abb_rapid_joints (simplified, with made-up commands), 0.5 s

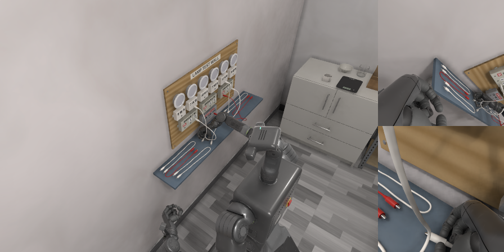R joints 44 39 -25 61 78 -66 -15, 581 -319 875, -12 41 -91, 96 28 0, 1, tips 18 34 104, 19 56 104, 7 43 70, -10 40 63, -21 39 56. L joints -27 36 22 130 99 -50 48, 321 207 1009, 7 -100 -6, -94 -9 32, 0, tips 17 -37 106, 19 -57 108, 6 -43 74, -10 -40 66, -22 -39 59. Torso joints 331. Base. Camera -187 638 2149, 50 -54 -68, -76 -64 -5
T_ROB_R: MoveAbsJ [43.6,38.8,-24.8,61.0,78.4,-65.7,-14.7], v10, fine, tool0;
T_ROB_R: g_MoveTo 1.2;
T_ROB_R: Set_thumb [18.0,33.7,104.3];
T_ROB_R: Set_index [19.1,56.3,104.1];
T_ROB_R: Set_middle [6.7,43.5,70.4];
T_ROB_R: Set_ring [-9.7,40.3,62.5];
T_ROB_R: Set_little [-20.8,39.2,56.5];
T_ROB_L: MoveAbsJ [-27.0,36.4,21.9,129.5,99.5,-50.4,47.8], v10, fine, tool0;
T_ROB_L: g_MoveTo 0.0;
T_ROB_L: Set_thumb [17.0,-37.1,106.1];
T_ROB_L: Set_index [18.9,-56.8,108.0];
T_ROB_L: Set_middle [6.3,-43.5,74.2];
T_ROB_L: Set_ring [-10.0,-40.1,66.3];
T_ROB_L: Set_little [-21.6,-38.6,59.3];
Set_torso [330.9];
Set_base [0.0,0.0,0.0];

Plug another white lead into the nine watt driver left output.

T_ROB_R: MoveAbsJ [38.9,45.8,-21.9,74.2,80.3,-68.8,-7.2], v150, fine, tool0;
T_ROB_R: g_MoveTo 0.0;
T_ROB_R: Set_thumb [18.4,41.6,101.7];
T_ROB_R: Set_index [20.9,45.9,99.9];
T_ROB_R: Set_middle [6.7,43.5,64.5];
T_ROB_R: Set_ring [-9.6,40.6,57.2];
T_ROB_R: Set_little [-20.6,39.2,52.8];
T_ROB_L: MoveAbsJ [-27.0,36.4,22.0,129.6,99.5,-50.4,47.8], v10, fine, tool0;
T_ROB_L: Set_index [18.3,-56.4,107.3];
T_ROB_L: Set_middle [6.7,-43.6,74.0];
T_ROB_L: Set_ring [-10.1,-40.2,66.6];
T_ROB_L: Set_little [-21.4,-38.6,59.2];
Set_base [0.1,0.0,0.0];
